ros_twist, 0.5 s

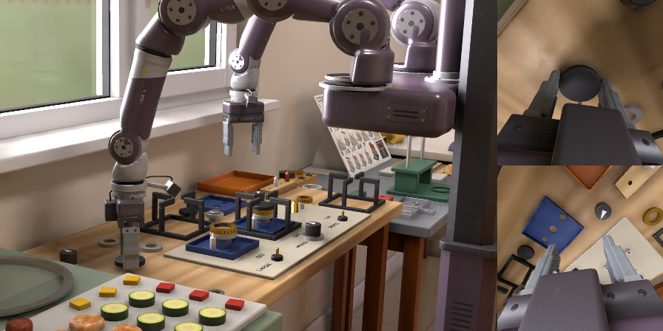R 494 -192 142, -1 0 -100, -61 -79 0, 65. L 444 350 17, -1 0 -100, 66 -75 -1, 58. Base. Camera -432 1540 514, 45 -87 -21, -88 -47 3

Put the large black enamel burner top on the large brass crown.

right_twist: {linear: {x: 0.001, y: 0.001, z: 0.000}, angular: {x: 0.00, y: 0.00, z: 0.00}}
right_gripper: {position: 0.065}
left_twist: {linear: {x: -0.019, y: -0.029, z: 0.038}, angular: {x: 0.00, y: 0.00, z: 0.00}}
left_gripper: {position: 0.048}
cmd_vel: {linear: {x: 0.000, y: 0.000}, angular: {z: 0.000}}
